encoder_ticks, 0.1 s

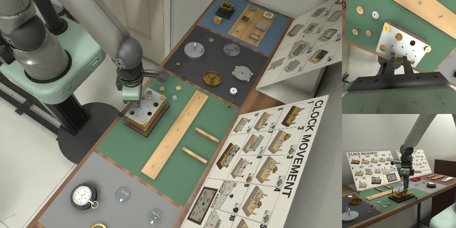R joints 0 14 7 131 -3 35 159, 403 39 927, 0 0 -100, 50 -86 0, 22. Torso joints 516. Base. Camera 693 -234 1586, -23 39 -89, 85 53 1
2052,2211,2131,3541,2008,2444,3860,22,516,0,0,2048

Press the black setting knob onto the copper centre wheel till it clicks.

2053,2198,2132,3538,2012,2459,3856,22,516,0,0,2048
